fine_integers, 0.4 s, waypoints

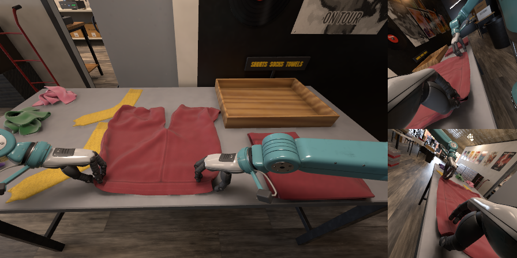R 414 -44 848, -7 23 -97, 46 87 17, 45, tips 16 17 125, 21 76 125, 4 77 126. L 416 282 865, -8 -23 -97, -46 87 -17, 0, tips 13 -37 124, 21 -48 125, 4 -48 126. Base. Head 0 43. Camera 188 0 1279, 73 0 -68, 0 -100 0
41390,-4415,84755,-7016,-29144,-3151,4480,1552,1680,12468,2101,7637,12545,419,7684,12550,41611,28238,86546,6949,-29119,3097,0,1344,-3676,12410,2134,-4806,12494,368,-4805,12583,0,0,0,2,7489

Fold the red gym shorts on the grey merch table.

41398,-4955,86485,-7018,-29143,-3151,4459,1541,1626,12395,2105,7629,12548,400,7660,12467,41509,27237,89049,6265,-29692,2899,0,1954,-6969,10835,1820,-2661,11407,527,-3597,11866,-5,19,0,2,7489
